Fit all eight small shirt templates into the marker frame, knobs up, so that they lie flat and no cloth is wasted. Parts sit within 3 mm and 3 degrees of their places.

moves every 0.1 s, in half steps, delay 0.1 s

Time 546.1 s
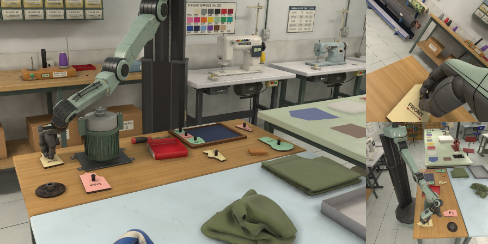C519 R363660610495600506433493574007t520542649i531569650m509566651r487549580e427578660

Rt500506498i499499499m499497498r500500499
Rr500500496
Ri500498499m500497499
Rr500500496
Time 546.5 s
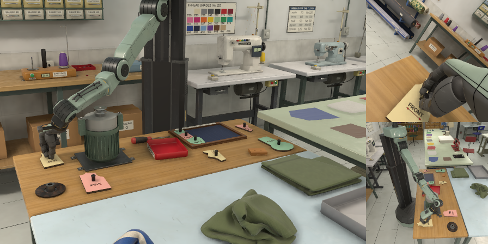C519 R363660610495600506433493574005t520542649i531568650m508564650r487549578e427578660

Ri499497499r500501497
hold
hold
R500486500
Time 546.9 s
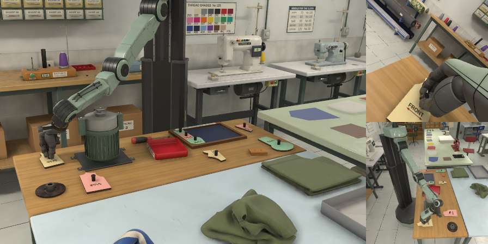C519 R363660610495600506433493574004t520543648i531568650m508564650r487549574e427578660

R502468499
R506448495500496500500
R513432490500492500500t501505499i500496499r500500499
R537434469500480500500
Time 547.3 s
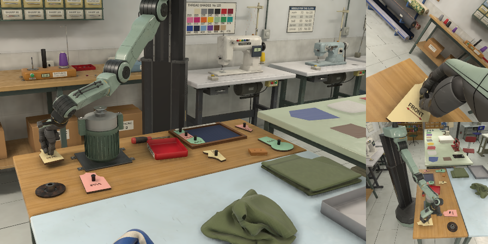C519 R363654610495600505432493573004t520543648i531568650m508564650r487550573e428582663

R567448440500462500500r500500498
R588462421500450500500
R595472413500444500500
R599478418500444500500
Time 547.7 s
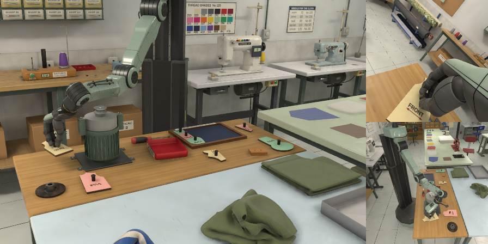C519 R376642598494600503415493553004t520543649i531568650m509564650r487550572e438588664

R602480426500444500500
R611482441500444500500
R619484458499444498500
R626490480499446498500
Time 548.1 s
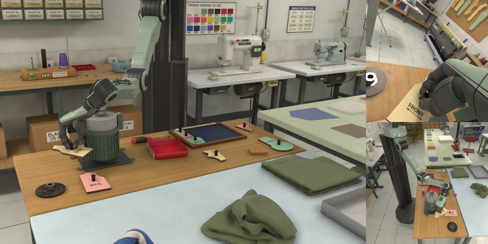C519 R399637582493600502401492513004t520543649i531568650m509564650r487550571e450592665

R628492502499450498500
R626496521499456498500
R624498535499460498500
R621502548502464499500
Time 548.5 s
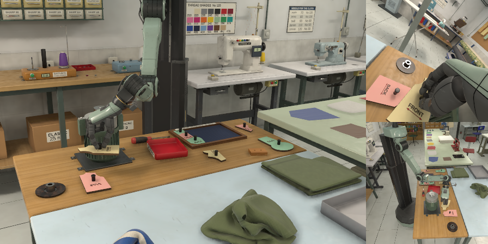C519 R427635581493600498403493475004t520543649i531568650m509564650r487550571e462602677

R619504555502466499500
R615504557500468497500
R615504557500470497500
R615504560502468499500
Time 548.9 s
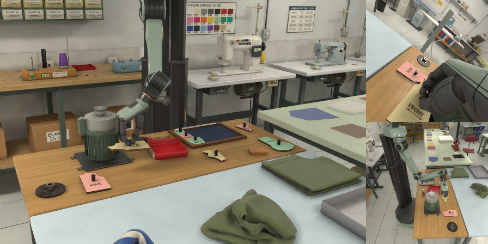C519 R453635592493600496414492450004t520543649i531568650m509564650r487550571e469610693

R614506561502466499500
R610506566500466497500
R606506574500464497500
R598508583502458499500
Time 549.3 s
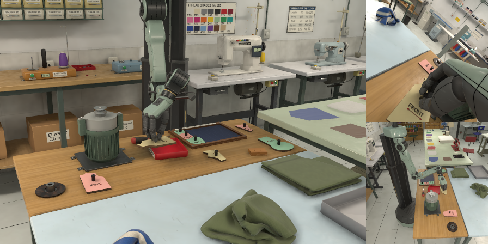C519 R478636606494600494429492430004t520543649i531568650m509564650r487550571e473615708

R590508592502454499500
R580510603503452498500
R570512610503450498500
R558512614503448498500
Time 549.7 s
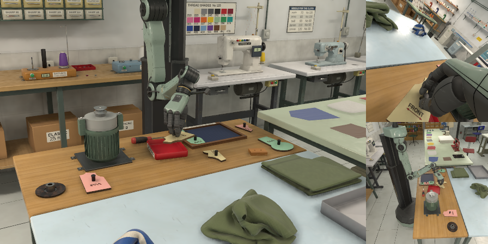C519 R498637626496600493457492410004t520543649i531568650m508564650r487550571e468618725

R548512620502448496500
R540512623502446496500
R533514627502446499500
R528514628502446499500
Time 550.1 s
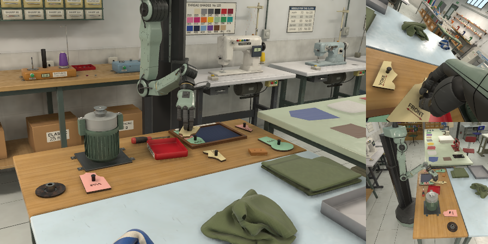C519 R510640652499600492495492400004t520543649i531568650m508564650r487550571e453617744

R527514626503444498500
R527516619503448498500
R524516608503454498500
R521524595504460499500
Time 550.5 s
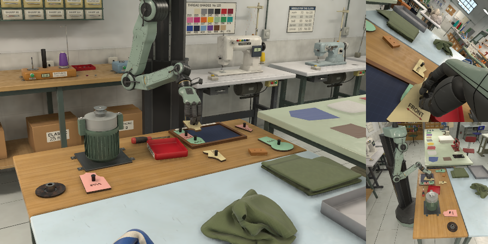C519 R516642679501600492535492407004t520543649i531568650m509564650r487550571e430610754

R516548569504470499500
R510564543504480499500
R505554519
R501534507
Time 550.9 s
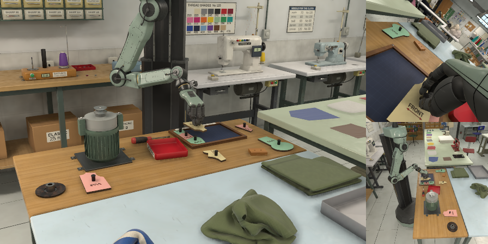C519 R520651694503600493557493418004t520543649i531568650m508564650r487550571e417606750

Rm500499500
R500504500
Rr500500501
hold
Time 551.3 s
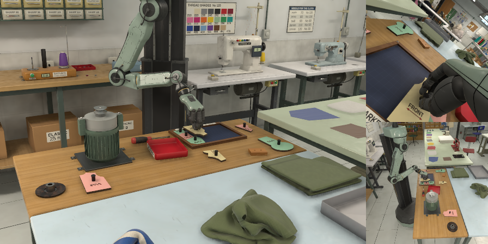C519 R520655695503600494557493418004t520543649i531568650m509564650r487550571e416605750

R499500498
R499500496499502498500
R498502494499504498500
R498504497500504500500
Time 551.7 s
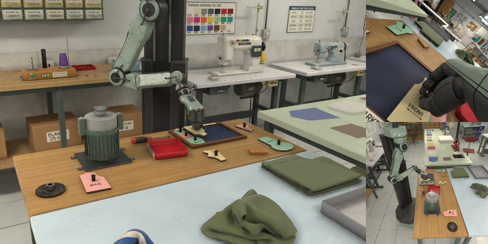C519 R520656694504600494556493418004t520543649i531568650m509564650r487550572e416605751

hold
R500504500
R500508500
R500508500
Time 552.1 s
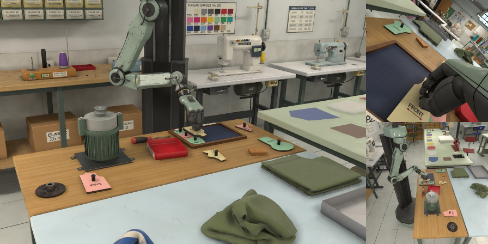C519 R519656694504600494555493417004t520543649i531568650m509564650r487550572e416605750

R500506500
R496504498
R493504498
R494504499
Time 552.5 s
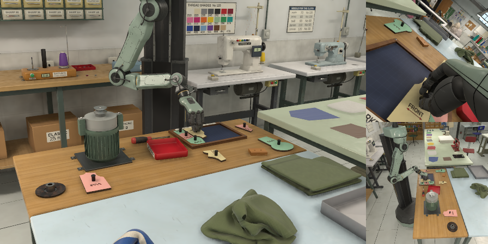C519 R519658694504600494555493417004t520543649i531568650m509564650r487550572e416605751

R496504501
Rt501505499
Rt501506498
hold
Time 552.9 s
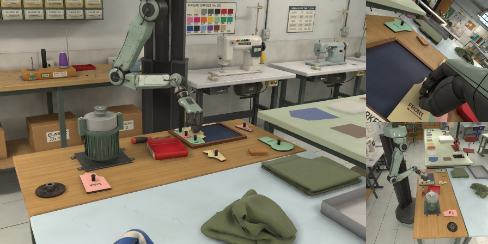C519 R518659694504600494555493417004t520543649i531568650m509564650r487550572e416604752

Rr500500499
Rt501504499i499497499
Rt500501500i500499500m500499500r500501500
Rt500499500i500501500m500501500r500500501
hold
Rt500499500i500501500m500502500
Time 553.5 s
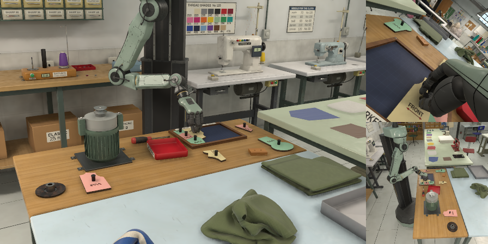C519 R518659694504600494555493417006t520542649i532569650m509564651r487550572e415604752

R500498500t500499500i500501500m500502500
Rt500496500i500504500m500504500
Rt500493500i500507499m500509499r500499503
Rt500492500i499509499m500512499r500499505
Ri499505500m500509500r500499505
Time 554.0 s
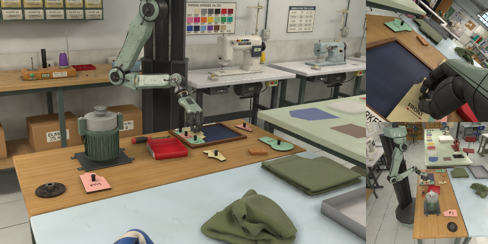C519 R518659694504600494555493417018t520537649i532575650m509572650r487549574e415604752

R500496500t500498500r500500504
R500484500
R504466502i500499500
R517446509500502500500
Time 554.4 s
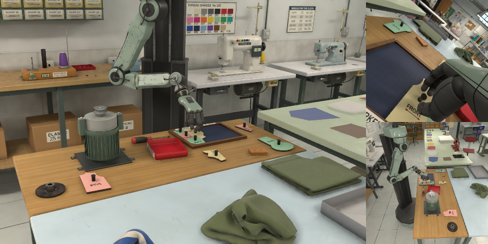C519 R518656694504600494555493417026t520533649i531579650m509578650r487549579e415604752

R535438516
R557458524500504500500r500500501
R572480530501506502500
R581490536501508502500
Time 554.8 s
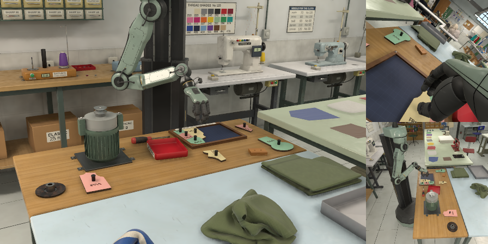C519 R527646698504600494553492415026t520533649i531578650m509578650r487549580e421609742

R592494543500508500500
R600494547500508500500
R602494547500510500500
R602494547502510499500
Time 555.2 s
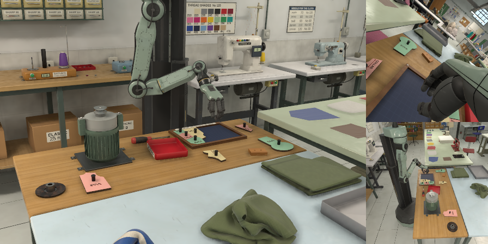C519 R548644707503600493547492412026t520533649i531578650m509578650r487549580e443616732

R601496545503508500500
R597496543501508502500
R593494542500508500500
R578494535502506499500
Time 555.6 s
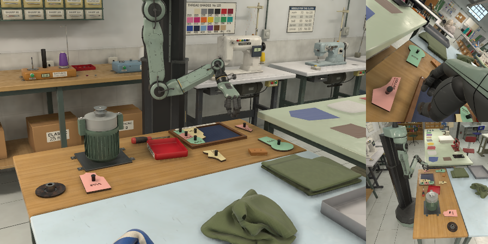C519 R570644717502600493540493409026t520533649i531578650m509578650r487549580e470618734

R558496526502504499500
R536498517
hold
R501498502
